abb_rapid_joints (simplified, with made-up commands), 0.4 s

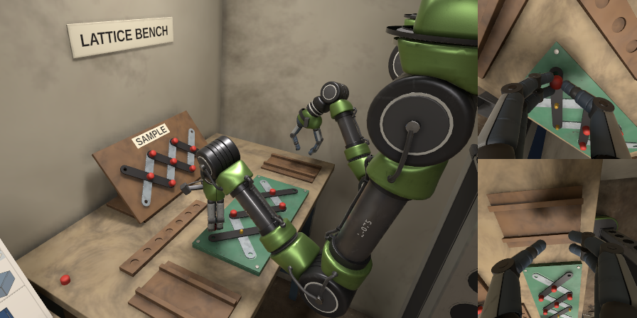R joints 35 -5 141 22 -101 156, 374 -376 96, -1 0 -100, -100 -1 1, 35, tips 0 -26 145, 12 25 146, -12 26 147. L joints -8 3 125 24 -100 147, 464 129 57, -5 6 -100, 62 -78 -8, 9, tips 0 14 144, 12 -14 146, -12 -10 146. Torso joints 566. Base. Camera 119 702 613, 39 -79 -47, -88 -46 5
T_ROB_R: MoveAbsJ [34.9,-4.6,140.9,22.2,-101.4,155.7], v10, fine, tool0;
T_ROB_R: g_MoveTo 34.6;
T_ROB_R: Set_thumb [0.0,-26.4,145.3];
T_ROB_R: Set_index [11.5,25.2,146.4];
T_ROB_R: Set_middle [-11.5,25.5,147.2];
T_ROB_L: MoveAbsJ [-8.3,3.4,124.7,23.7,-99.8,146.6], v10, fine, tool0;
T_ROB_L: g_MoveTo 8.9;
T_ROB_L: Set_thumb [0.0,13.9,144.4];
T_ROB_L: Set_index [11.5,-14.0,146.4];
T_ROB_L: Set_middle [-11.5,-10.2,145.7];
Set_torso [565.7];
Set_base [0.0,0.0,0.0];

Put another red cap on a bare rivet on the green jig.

T_ROB_R: g_MoveTo 34.7;
T_ROB_R: Set_thumb [0.0,-25.9,145.4];
T_ROB_R: Set_index [11.5,24.5,146.6];
T_ROB_L: MoveAbsJ [-25.1,-4.6,133.8,18.5,-97.5,155.6], v300, fine, tool0;
T_ROB_L: g_MoveTo 0.0;
T_ROB_L: Set_thumb [0.0,0.2,138.6];
T_ROB_L: Set_index [11.5,-1.6,141.5];
T_ROB_L: Set_middle [-11.5,-1.1,142.0];
